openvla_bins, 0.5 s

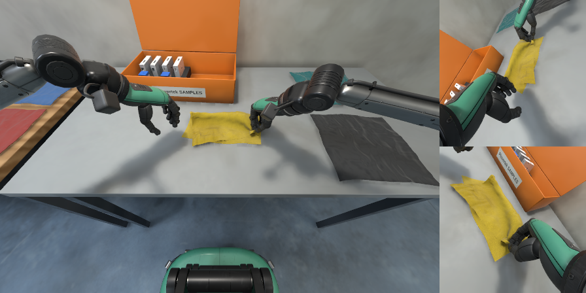R 123 -54 472, 0 60 80, -50 -69 52, 0, tips 15 46 121, 17 58 125, 4 55 124, -12 51 122, -28 53 109. L -152 -56 409, -1 60 80, -74 53 -41, 35, tips 15 -22 124, 21 -72 125, 4 -72 125, -13 -73 122, -28 -74 109. Base. Head 0 38. Camera 369, 0 -60 -80

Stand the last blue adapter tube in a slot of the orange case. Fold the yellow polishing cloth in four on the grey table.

128 128 128 128 128 128 0 128 128 128 128 128 128 128 128 128 128 128 128 128 128 128 124 124 134 128 163 175 93 128 128 128 128 128 128 128 128 128 128 128 128 128 128 128 128 128 128 128 128
